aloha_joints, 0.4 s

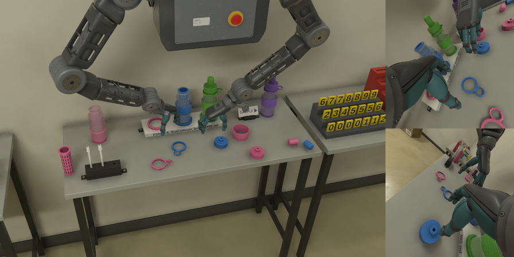R joints 22 45 -102 97 2 -12 13, 152 -89 89, 7 4 -100, 5 100 4, 80, tips 14 -1 124, 24 94 126, 6 94 125, -10 40 66. L joints -8 44 -69 104 -22 -28 47, 179 96 113, 0 0 -100, -69 73 0, 86, tips 15 4 124, 24 -97 126, 6 -97 125, -10 -40 66. Torso joints 739. Base. Camera -1210 346 1213, 76 -19 -62, -23 -97 1
[-0.135, 0.773, -1.198, 1.813, -0.390, -0.497, 0.823, 0.90, 0.015, 0.004, 0.124, 0.024, -0.097, 0.126, 0.006, -0.097, 0.125, -0.010, -0.040, 0.066, 0.377, 0.777, -1.773, 1.687, 0.027, -0.208, 0.228, 0.83, 0.014, -0.001, 0.124, 0.024, 0.094, 0.126, 0.006, 0.094, 0.125, -0.010, 0.040, 0.066, 0.739, 0.000, 0.000, 0.000]

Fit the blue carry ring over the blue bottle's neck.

[0.118, 0.758, -1.454, 1.717, -0.157, -0.378, 0.567, 0.89, 0.015, 0.004, 0.124, 0.024, -0.098, 0.126, 0.006, -0.097, 0.125, -0.010, -0.041, 0.066, 0.399, 0.799, -1.817, 1.609, 0.087, -0.129, 0.241, 0.83, 0.015, 0.000, 0.124, 0.024, 0.095, 0.126, 0.006, 0.095, 0.125, -0.010, 0.041, 0.065, 0.739, 0.000, 0.000, 0.000]
